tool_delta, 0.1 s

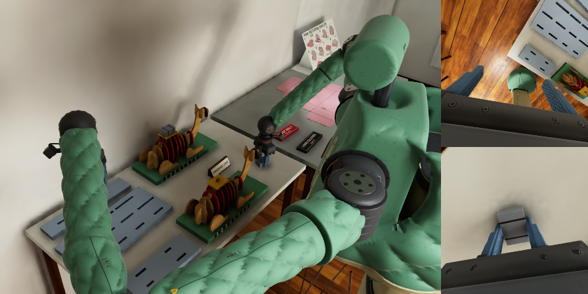R 257 1278 1626, 0 100 -1, 52 0 -86, 39. L -309 782 830, 0 100 0, 33 0 95, 110. Base. Camera 1296, 2 59 80, 100 -4 0

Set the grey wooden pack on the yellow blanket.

R500500493500500500490 L500500500500500500500 B500500500
